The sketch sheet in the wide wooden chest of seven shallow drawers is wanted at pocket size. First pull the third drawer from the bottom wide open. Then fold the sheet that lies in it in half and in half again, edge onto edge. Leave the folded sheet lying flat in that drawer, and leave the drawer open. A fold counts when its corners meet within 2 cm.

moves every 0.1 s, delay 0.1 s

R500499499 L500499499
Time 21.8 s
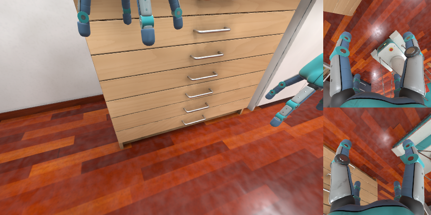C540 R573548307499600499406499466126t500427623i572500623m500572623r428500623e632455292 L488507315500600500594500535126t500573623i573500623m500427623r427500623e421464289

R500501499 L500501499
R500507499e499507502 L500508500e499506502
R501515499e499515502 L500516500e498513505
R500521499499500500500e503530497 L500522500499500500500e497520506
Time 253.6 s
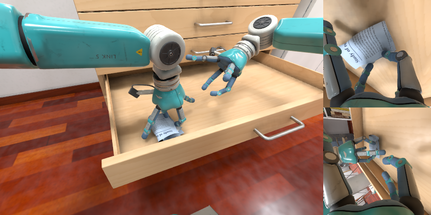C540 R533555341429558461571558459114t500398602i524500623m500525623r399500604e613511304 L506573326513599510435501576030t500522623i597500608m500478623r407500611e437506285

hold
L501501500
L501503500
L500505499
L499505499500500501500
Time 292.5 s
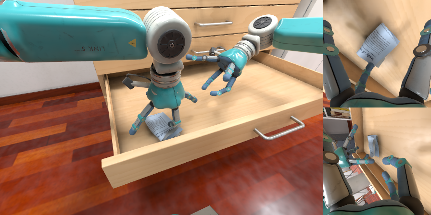C540 R533555341429558461571558459114t500398602i524500623m500525623r399500604e613511304 L501566321503599515446489583106t500599606i597500607m500480623r402500607e433504287

L479495517502495502500
L478495518502495502500
L477495518502495502500
L477495518502495502500
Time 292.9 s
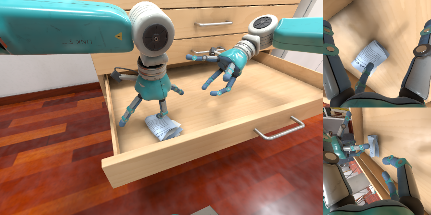C540 R533555341429558461571558459114t500398602i524500623m500525623r399500604e613511304 L491565329499598518440485579106t500599606i597500607m500480623r402500607e426502288

L478494519502494502500
L478494519502494501500
L478495518503495501500
L481496514502496502500
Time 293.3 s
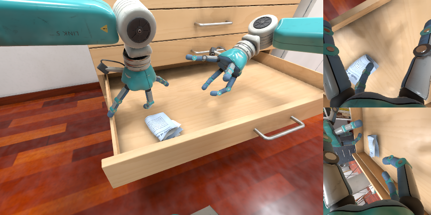C540 R533555341429558461571558459114t500398602i524500623m500525623r399500604e613511304 L481563337495598521434481573106t500599606i597500607m500480623r402500607e422500288

L486496511501497502500
L493497506
hold
L500499500501500500500
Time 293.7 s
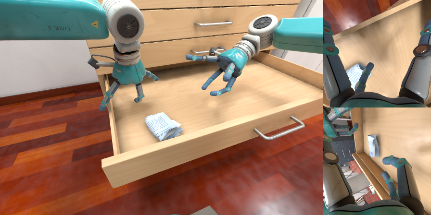C540 R533555341429558461571558459114t500398602i524500623m500525623r399500604e613511304 L476562341492597522432479570106t500599606i597500607m500480623r402500607e421499289

hold
hold
L500498499t500488509i495500504m500493499r504500504
Lt500477516i488500509m500490501r512500509
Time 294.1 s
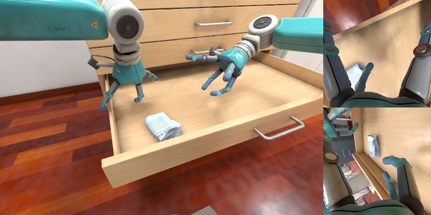C540 R533555341429558461571558459114t500398602i524500623m500525623r399500604e613511304 L476562341493597522432479570105t500597608i597500607m500479623r403500607e420499289

Lt500481513i487500509m500486503r512500509
Lt500478511i487500509m500486503r513500509
Lt500477509i486500508m500486502r514500508
Lt500476507i486500507m500485501r514500507
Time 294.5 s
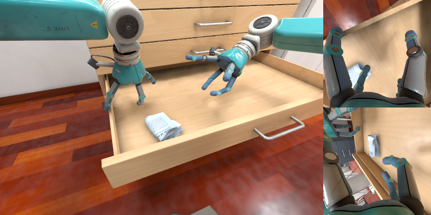C540 R533555341429558461571558459114t500398602i524500623m500525623r399500604e613511304 L476562341493597522432479570092t500569625i582500618m500463626r417500618e420499289

Lt500475504i486500506m500485500r514500506
Lt500474502i485500505m500485500r515500505
Lt500474499i485500505m500485498r515500505
Lt500475497i485500504m500487498r515500504
